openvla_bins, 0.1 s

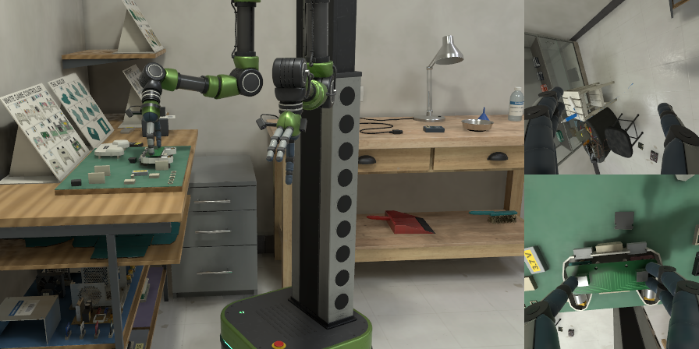R -360 -92 1905, 1 97 26, -6 -26 96, 95, tips 0 -56 146, 12 55 147, -12 56 147. L 49 -16 1396, -17 93 -34, 26 37 89, 126, tips 0 75 145, 12 -74 147, -12 -74 147. Base. Camera 474, -1 -97 -26

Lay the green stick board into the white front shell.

128 129 128 128 128 128 162 128 128 128 128 128 128 128 128 128 128 128 128 128 128 128 255 128 128 128 128 128 128 128 128 128 128 128 128
